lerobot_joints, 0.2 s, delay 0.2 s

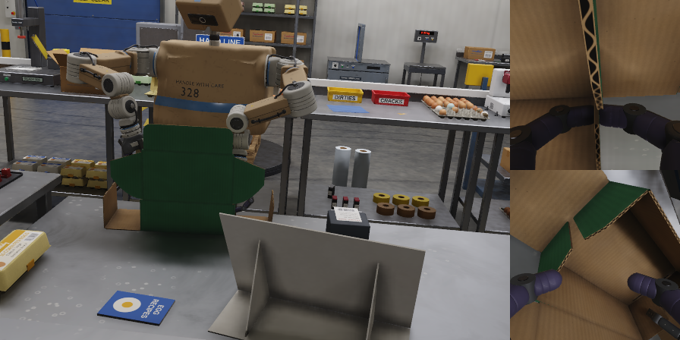R joints 91 23 -97 89 -68 11 15, 408 -111 143, -5 31 -95, -78 58 23, 55, tips 0 -36 136, 0 36 136. L joints 85 17 -111 106 -71 -34 96, 405 170 57, 38 4 -92, -13 99 -1, 0, tips 0 9 129, 0 -5 131. Torso joints 547. Base. Camera 1950 438 693, -95 -13 -30, -15 99 6
{"right_j1.pos": 91.1, "right_j2.pos": 23.4, "right_j3.pos": -96.9, "right_j4.pos": 89.0, "right_j5.pos": -67.8, "right_j6.pos": 10.6, "right_j7.pos": 15.0, "right_grip.pos": 44, "right_thumb_x.pos": 0.0, "right_thumb_y.pos": -36.4, "right_thumb_z.pos": 135.5, "right_index_x.pos": 0.0, "right_index_y.pos": 35.7, "right_index_z.pos": 135.9, "left_j1.pos": 84.7, "left_j2.pos": 17.0, "left_j3.pos": -111.2, "left_j4.pos": 105.9, "left_j5.pos": -71.5, "left_j6.pos": -34.2, "left_j7.pos": 96.4, "left_grip.pos": 0, "left_thumb_x.pos": 0.0, "left_thumb_y.pos": 9.0, "left_thumb_z.pos": 129.0, "left_index_x.pos": 0.0, "left_index_y.pos": -5.3, "left_index_z.pos": 130.6, "t1.pos": 546.7, "forward.pos": 0.0, "left.pos": 0.0, "turn_left.pos": 0.0}

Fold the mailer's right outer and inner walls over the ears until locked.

{"right_j1.pos": 86.9, "right_j2.pos": 40.9, "right_j3.pos": -92.4, "right_j4.pos": 85.6, "right_j5.pos": -69.9, "right_j6.pos": 15.5, "right_j7.pos": 29.8, "right_grip.pos": 44, "right_thumb_x.pos": 0.0, "right_thumb_y.pos": -36.1, "right_thumb_z.pos": 135.2, "right_index_x.pos": 0.0, "right_index_y.pos": 36.4, "right_index_z.pos": 136.3, "left_j1.pos": 83.8, "left_j2.pos": 16.8, "left_j3.pos": -111.5, "left_j4.pos": 104.5, "left_j5.pos": -70.5, "left_j6.pos": -34.3, "left_j7.pos": 95.1, "left_grip.pos": 0, "left_thumb_x.pos": 0.0, "left_thumb_y.pos": -2.9, "left_thumb_z.pos": 122.6, "left_index_x.pos": 0.0, "left_index_y.pos": 16.6, "left_index_z.pos": 113.7, "t1.pos": 546.4, "forward.pos": -0.1, "left.pos": 0.1, "turn_left.pos": 0.0}
